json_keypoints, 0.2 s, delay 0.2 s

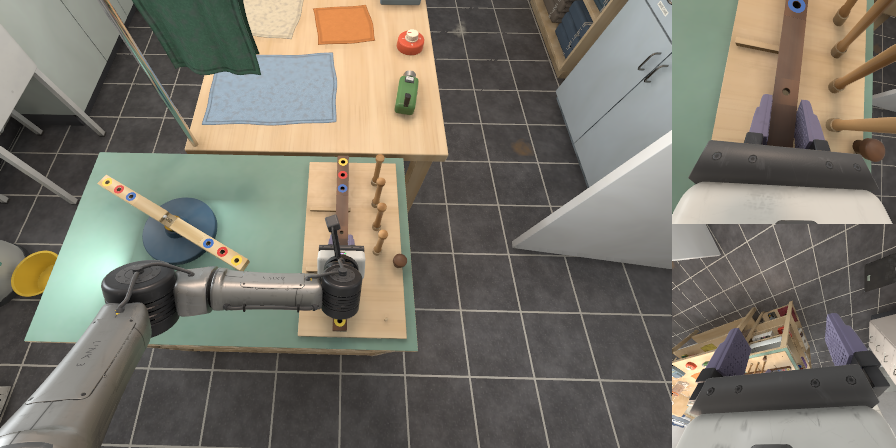R 38 -608 479, 7 -12 -99, -97 20 -10, 94. L 472 -2 60, 77 1 -64, 1 -100 0, 30. Base. Head 2 66. Camera 219 2 739, 41 1 -91, 3 -100 0
{"right": {"points": [29.5, -593.6, 597.7, 93.9, -619.1, 484.3, -17.2, -596.0, 473.3]}, "left": {"points": [379.8, -2.4, 137.5, 471.9, -26.5, 60.4, 471.5, 23.1, 60.4]}, "base": [0.0, 0.0, 0.000], "head": [0.035, 1.152]}

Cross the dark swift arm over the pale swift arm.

{"right": {"points": [29.6, -593.6, 597.6, 94.0, -619.0, 484.2, -17.1, -595.9, 473.3]}, "left": {"points": [379.9, 71.8, 180.9, 471.2, 54.7, 104.3, 472.7, 74.8, 104.3]}, "base": [0.0, 0.1, 0.000]}
